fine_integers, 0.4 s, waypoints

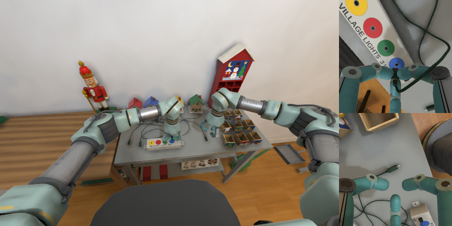R 497 -290 93, 0 0 -100, -55 84 0, 24, tips 0 -20 133, 17 10 132, -17 10 133. L 494 -69 66, -1 0 -100, 100 0 -1, 8, tips 0 12 132, 11 -6 133, -10 -6 132. Base. Camera 109 -12 639, 72 -8 -69, -11 -99 0
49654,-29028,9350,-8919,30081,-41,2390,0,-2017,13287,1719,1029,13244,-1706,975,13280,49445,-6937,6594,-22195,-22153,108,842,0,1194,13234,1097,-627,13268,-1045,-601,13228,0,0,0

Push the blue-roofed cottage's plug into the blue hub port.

49661,-29003,9352,-8920,30078,-33,2389,0,-1985,13250,1648,969,13256,-1721,1031,13290,49612,-6857,6493,-22190,-22152,107,0,0,394,12734,-3,-27,12468,-45,-1,12528,13,8,2
